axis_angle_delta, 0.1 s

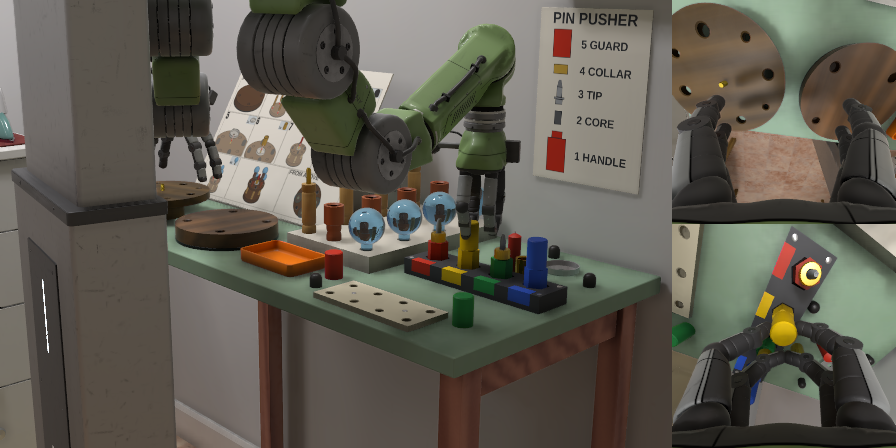R 452 -54 85, 0 0 -100, 76 65 0, 21, tips 18 -19 145, 18 18 146, -18 5 141, -18 -4 141. L 196 494 108, 0 0 -100, 34 -94 0, 126, tips 18 74 147, 18 -74 147, -18 -74 147, -18 74 147. Base. Camera -422 -1125 448, 49 84 -25, 86 -50 0

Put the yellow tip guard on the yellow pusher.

right position: 0.0 0.0 -0.4; rotation: 1.00 -0.03 0.06 0.2; gripper: 0.6; thumb: 0.1 3.4 -1.9; index: 0.0 -4.8 -3.2; middle: 0.0 -3.1 -2.3; ring: 0.0 3.2 -2.3
left position: 0.0 0.0 0.0
base: 0.0 0.0 0.0
